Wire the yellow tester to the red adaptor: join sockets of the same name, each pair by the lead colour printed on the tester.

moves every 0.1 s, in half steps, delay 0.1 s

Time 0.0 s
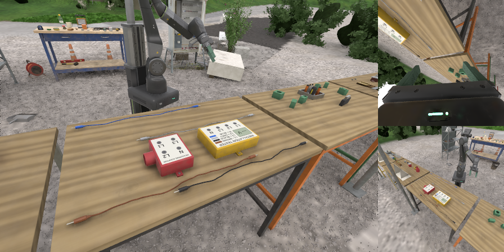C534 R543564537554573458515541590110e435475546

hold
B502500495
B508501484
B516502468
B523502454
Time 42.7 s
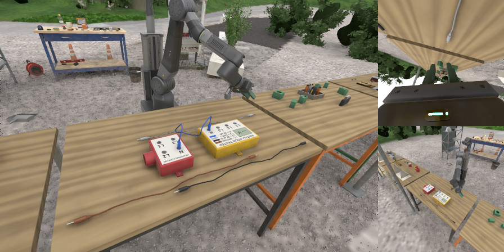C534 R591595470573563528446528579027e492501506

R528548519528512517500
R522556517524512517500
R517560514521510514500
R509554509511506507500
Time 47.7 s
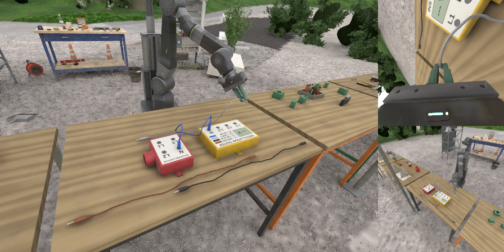C534 R573590448559576474435564540011e480497516

R462492466470490519500
R462494466470490521500
R460496465471490523500
R462498466473490523500
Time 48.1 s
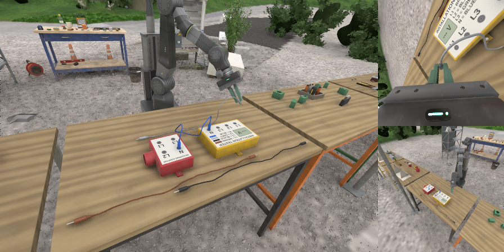C534 R564588439551577461423560519011e477496518

R461500468473490523500
R461504468475490525500
R461506468477490528500
R461510468477490530500
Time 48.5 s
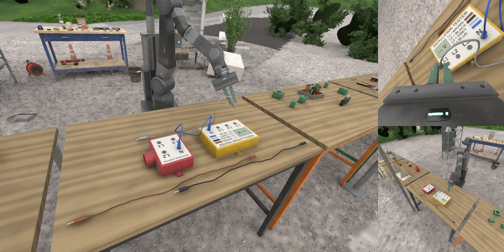C534 R555587431540577450412547502011e476496518

R463512470479490530500
R465516472481490530500
R465522472483490530500
R469526474484490532500
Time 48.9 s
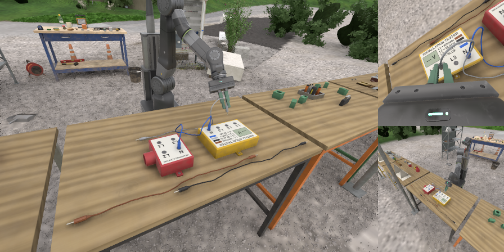C534 R547590423526576441404525489011e478497515

R472530479487490531500
R477536485489492527500
R487538492492494519500
R494536497
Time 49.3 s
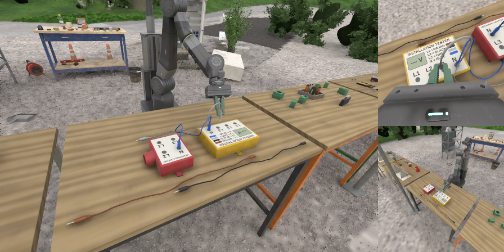C534 R541597419514575436402502481011e482498511

R498524500500500502500
hold
hold
hold
